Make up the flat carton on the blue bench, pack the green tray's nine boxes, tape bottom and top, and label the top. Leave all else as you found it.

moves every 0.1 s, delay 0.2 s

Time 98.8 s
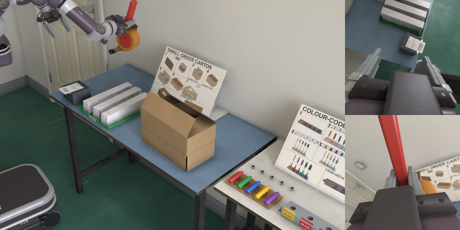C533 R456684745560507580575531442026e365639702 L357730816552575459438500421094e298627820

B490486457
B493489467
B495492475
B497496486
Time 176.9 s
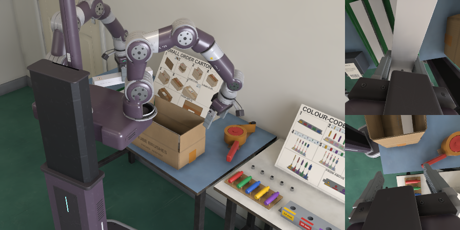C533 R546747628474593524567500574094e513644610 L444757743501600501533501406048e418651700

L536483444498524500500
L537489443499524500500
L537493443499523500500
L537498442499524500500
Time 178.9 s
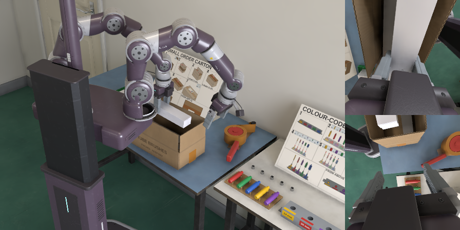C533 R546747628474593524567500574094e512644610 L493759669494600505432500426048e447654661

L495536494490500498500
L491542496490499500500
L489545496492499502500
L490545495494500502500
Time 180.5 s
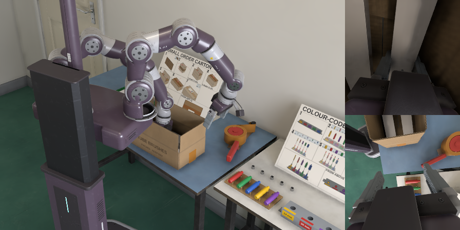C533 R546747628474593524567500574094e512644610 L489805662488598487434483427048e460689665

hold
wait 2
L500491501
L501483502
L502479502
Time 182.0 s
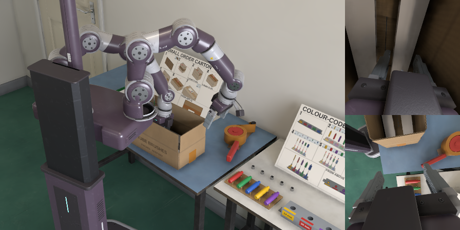C533 R546747628474593524567500574094e512644610 L490796664488598487434483427055e459682665

L511501513508500493478
L507509509505500495500
L503518505
L501523502
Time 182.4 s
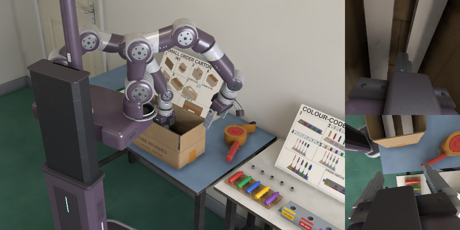C533 R546747628474593524567500574094e512644610 L496796669498600498433497426000e459681665

L501522501
L499513501
L499503500
hold
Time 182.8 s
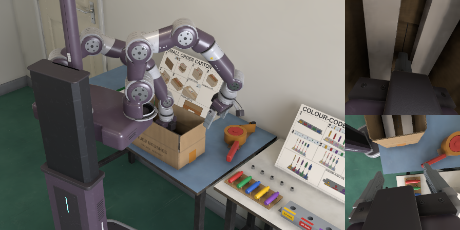C533 R546747628474593524567500574094e512644610 L497805671499600500433499426000e460690666

hold
L499499500500500500540
Re501500500 L499499500500500500540e497503499
L499499500500500500540
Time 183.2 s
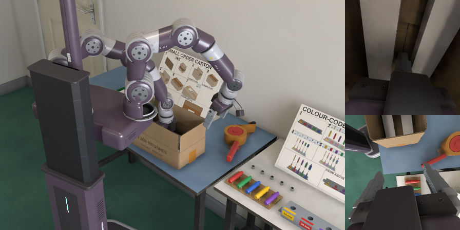C533 R546747628474593524567500574094e512644610 L497806671500600500433500426000e460690666

L498500500500500500516
hold
hold
hold
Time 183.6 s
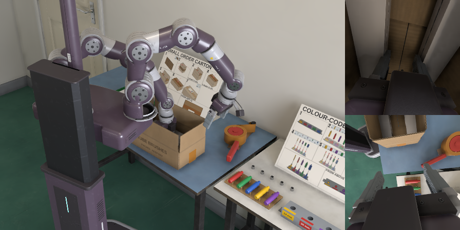C533 R546747628474593524567500574094e512644610 L497806671500600500433500426053e459691666

hold
L499497499500500500487
L499493499
L499483500
L499473500
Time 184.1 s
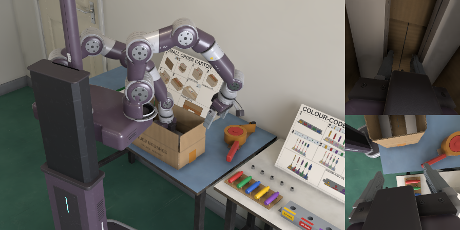C533 R546747628474593524567500574094e512644610 L497806671500600500433499426040e459691666

L500462500
L500454500
L500446500
L499441500
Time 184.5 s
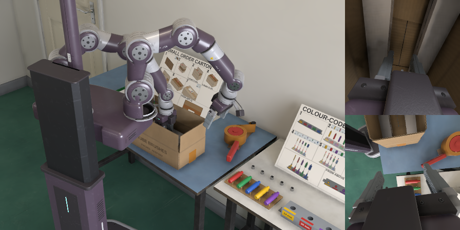C533 R546747628474593524567500574094e512644610 L497793671500600500433500426040e458681665

L499437500
L497438502500498501500
L490443512500488501500
L481450525500477501500
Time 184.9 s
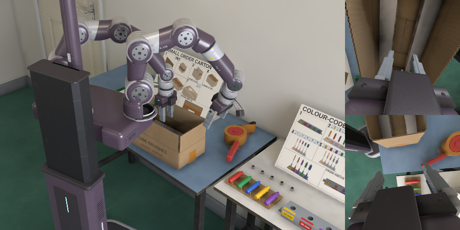C533 R546747628474593524567500574094e513644610 L497768671501600500433500426040e451662664

L471466538500471501500
L464481548500470501500
L461495552500470501500
L460502552501470501500
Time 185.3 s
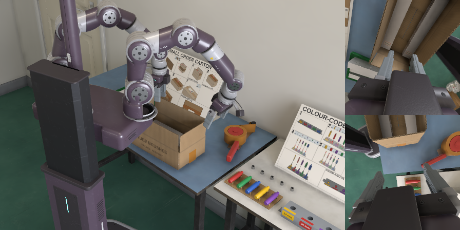C533 R546747628474593524567500574094e513644610 L488750683501600500461500408040e440648668

L460507552501470501500
L460510552501470501500
L460514552501470501500
L460516551501470501500
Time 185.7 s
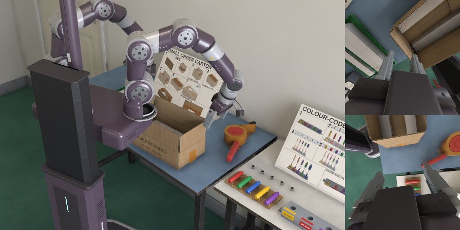C533 R546747628474593524567500574094e513644610 L470752709500600499509499400040e430646682

L461518550501470500500
L461520550501470500500
L461523550501470501500
L465524546501472501500
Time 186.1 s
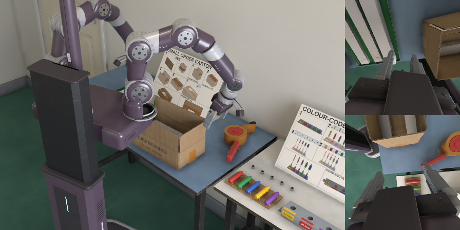C533 R546747628474593524567500574094e513644610 L456759728501600499546499411040e426649692

L477515529501482500500
L491505510
hold
hold
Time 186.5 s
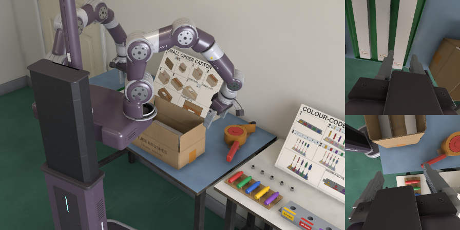C533 R546747629474593524567500574094e513644610 L445767744501600499572499431040e421658705

L499521500501500500525
L499544501501499500500
L500552501
L500549501
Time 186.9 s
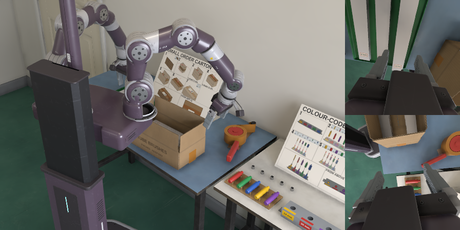C533 R546747628474593524567500574094e513644610 L445773743500600500572500431065e422660706

L499542500
L499533499
L499529499
L499527500
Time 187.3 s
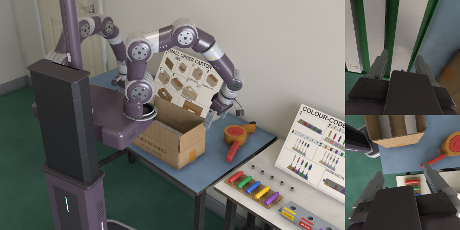C533 R546747628474593524567500574094e513644610 L445793744500600500573500431065e425676712

L499517499500500500500
L499505500
hold
hold
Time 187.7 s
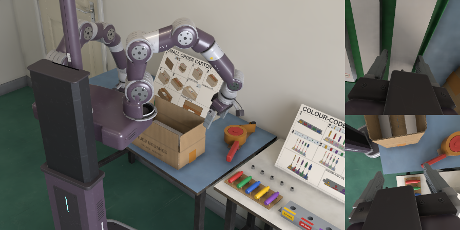C533 R546747628474593524567500574094e513644610 L446802744500600500573500431065e427685714

L499499499500500500497
hold
L499500500500500500497
hold
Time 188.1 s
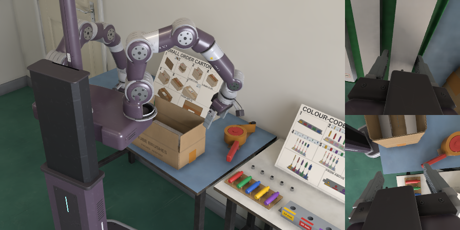C533 R546747628474593524567500574094e513644610 L445802744500600500573500431062e427685714

L499499499500500499497
hold
L499499500500500500497
hold
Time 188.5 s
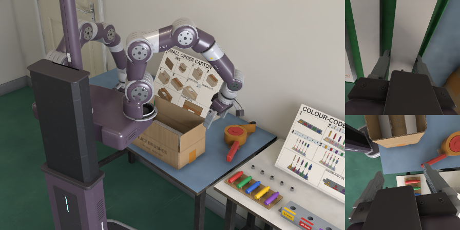C533 R546747628474593524567500574094e513644610 L445802744500600500573500431056e426685714

L500499500500500500497
hold
L499499499501500500497
hold
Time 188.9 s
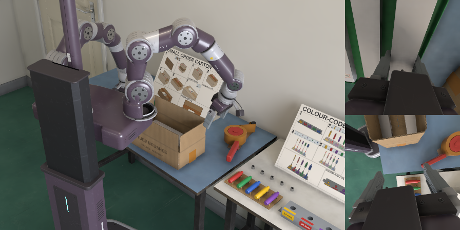C533 R546747628474593524567500574094e513644610 L446802744500600500573500431050e427685714

L499500499500500500497
hold
hold
hold
L499490500
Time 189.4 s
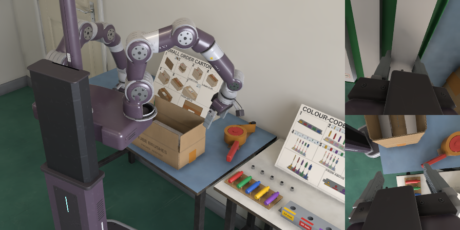C533 R546747628474593524567500574094e513644610 L446802744500600500573500431048e427685713

L499477499500502500500
L502458497500511500500
L505443493500520500500
L510437485500525500500
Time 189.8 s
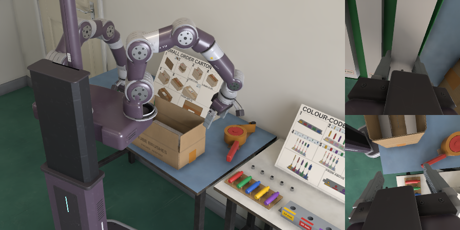C533 R546747628474593524567500574094e513644610 L446792744500600500568500427048e426677711

L515439477499526500500
L520446470499526501500
L525452464499526501500
L529459458499526500500
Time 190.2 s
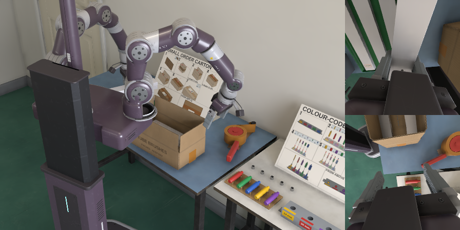C533 R546747628474593524567500574094e513644610 L452767734500600501536501407048e425656700

L533464454499526500500
L535472450499526500500
L536479448499526500500
L536486447498526500500
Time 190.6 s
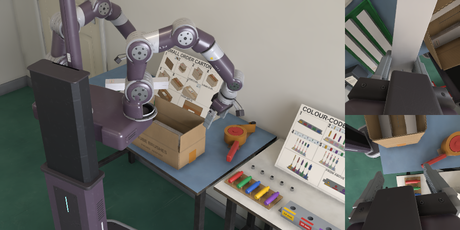C533 R546747628474593524567500574094e513644610 L464753718500600502503502400048e427647688

L538491446498527500500
L538498445499527500500
L537504446499526499500
L536513446499526499500
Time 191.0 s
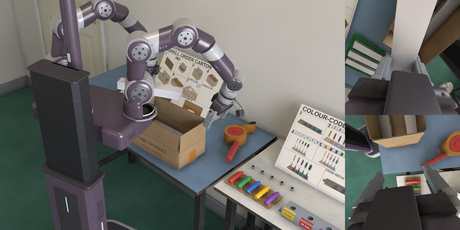C533 R546747628474593524567500574094e513644610 L480748695499600501465501406048e433643676

L533518451499524499500
L520512469499515499500
L507503488499506499500
hold
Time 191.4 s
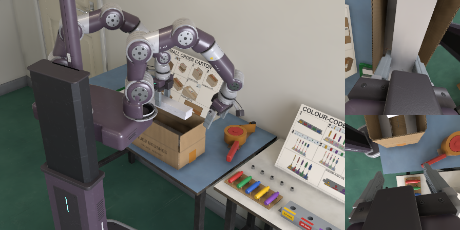C533 R546747628474593524567500574094e512644610 L494754674499600501434500425048e444649665

hold
hold
hold
L500512499503499504500
